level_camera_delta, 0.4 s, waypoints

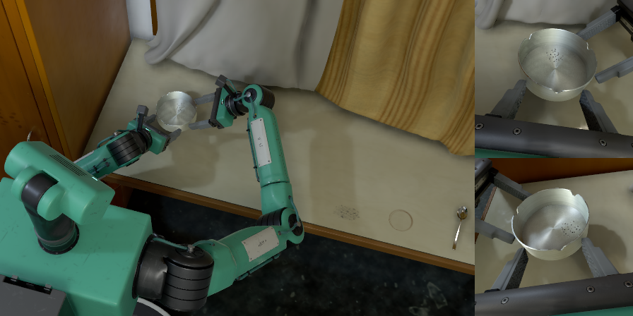R -41 1733 1155, -81 57 13, 15 -1 99, 76. L -129 1738 1115, 43 55 71, 85 1 -53, 76. Camera 1819, 4 86 50, 100 -4 0

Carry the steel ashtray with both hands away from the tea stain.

R584504457499518501497 L592503478503525497497
